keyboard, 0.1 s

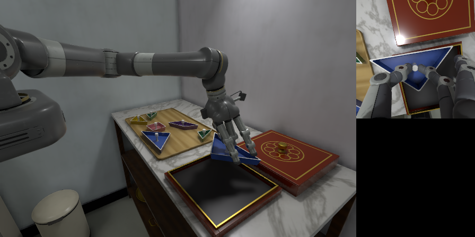R 161 326 563, 25 97 5, 30 -3 -96, 10, tips 0 -19 175, 30 99 175, 0 14 178, -30 99 175. Camera 1241, -2 38 92, 100 5 0

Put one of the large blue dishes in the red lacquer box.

> d5 f1 s13 x10
